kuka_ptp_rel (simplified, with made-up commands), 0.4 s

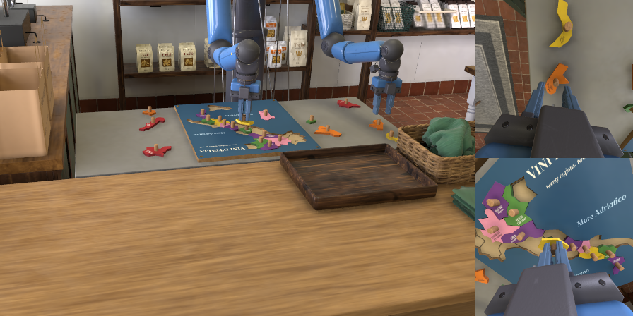R joints 3 8 104 0 -112 26, 473 -235 59, 0 -1 -100, -49 -87 1, 12. L joints 8 17 91 0 -107 -20, 529 281 48, 0 0 -100, -21 -98 0, 38. Torso joints 752. Base. Camera 2025 -868 719, -84 33 -44, 35 94 4

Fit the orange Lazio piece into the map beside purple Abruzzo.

R: PTP_REL {A1 -0.56, A2 -0.07, A3 0.31, A4 -0.23, A5 -0.20, A6 0.47}
R: GRIP(0.4)
L: PTP_REL {A1 0.50, A2 -0.03, A3 -0.10, A4 0.23, A5 0.13, A6 -0.43}
SET_base({forward 0.2, left -1.1, turn_left -0.03})
